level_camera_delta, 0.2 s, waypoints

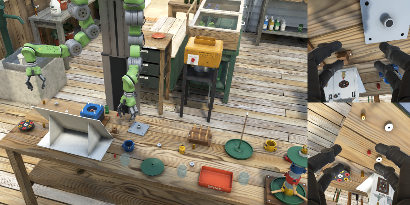R -773 1101 1710, 5 99 -16, 96 0 29, 54, tips 18 -35 146, 18 35 147, -18 35 146, -18 -35 146. L -153 1168 1486, -9 99 -12, 84 1 -55, 60, tips 18 41 147, 18 -35 147, -18 -35 147, -18 36 147. Base. Camera 1270, 1 58 81, 100 -1 0

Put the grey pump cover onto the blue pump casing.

R500500500500500500501t500500500i500500500m500500500r500500500 L541531489497505501488t500494499i500512497m500512498r500488497 B500500500
